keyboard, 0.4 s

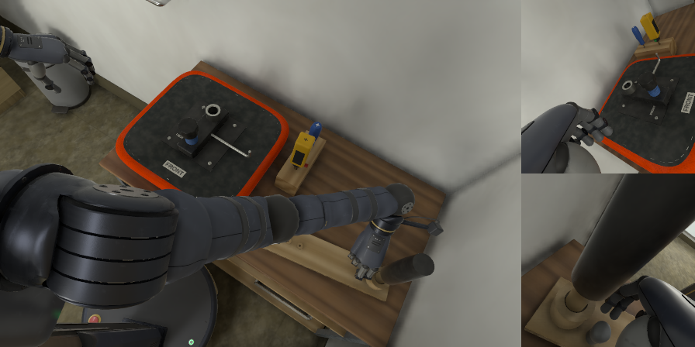R 334 848 145, 9 99 -5, -46 0 -89, 44, tips 15 17 124, 24 76 125, 6 76 125, -10 40 66, -22 39 60. L -403 602 505, 10 99 4, -92 10 -37, 61, tips 15 -9 125, 21 -85 126, 4 -85 125, -12 -86 122, -27 -88 109. Base. Camera 902, 5 90 43, 100 -6 0

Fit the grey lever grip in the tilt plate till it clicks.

R> f5 x1 thumb 0 1 0 index -1 -2 0 middle 0 -1 0
